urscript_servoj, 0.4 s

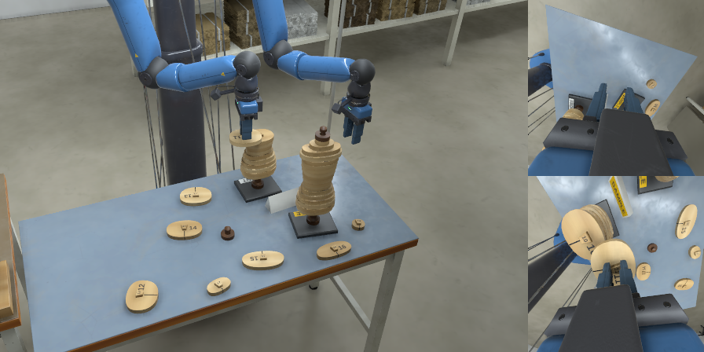R joints -43 10 104 -1 -114 -36, 377 58 263, 0 -1 -100, 98 -19 1, 17. L joints 24 10 96 0 -106 71, 459 385 222, 0 0 -100, 100 9 0, 34. Torso joints 821. Base. Camera 1633 -470 1166, -71 34 -62, 41 91 3
servoj([-0.7493, 0.1712, 1.8120, -0.0095, -1.9841, -0.6338]) # right
rq_move(209) # right
servoj([0.4229, 0.1737, 1.6758, 0.0031, -1.8489, 1.2341]) # left
rq_move(163) # left
set_torso([0.821])
set_base([0.000, 0.000, 0.0000])

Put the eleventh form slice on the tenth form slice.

servoj([-0.8983, 0.2220, 1.7442, 0.0027, -1.9634, -0.6605]) # right
rq_move(255) # right
servoj([0.4219, 0.1740, 1.6754, 0.0035, -1.8490, 1.2351]) # left
set_base([0.000, 0.000, 0.0003])
